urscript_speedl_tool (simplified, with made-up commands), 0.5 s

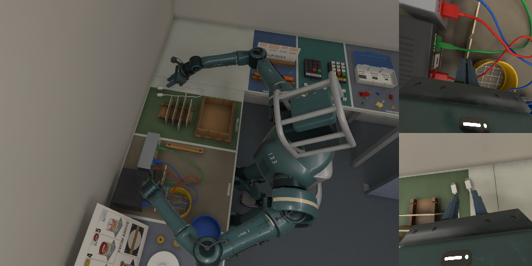R -118 1152 978, -67 74 3, 4 0 100, 31. L -127 1165 385, 6 94 33, 98 0 -17, 2. Base. Camera 1221, 3 87 50, 100 -4 0

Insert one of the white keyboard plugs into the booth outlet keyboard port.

right: speedl(in_tool([-0.002, 0.020, 0.124, 0.09, 0.00, -0.09]), a=5)
right: rq_move(183)
left: speedl(in_tool([0.001, 0.000, -0.004, 0.00, 0.00, 0.00]), a=5)
left: rq_move(254)
set_base([0.000, 0.000, 0.000])
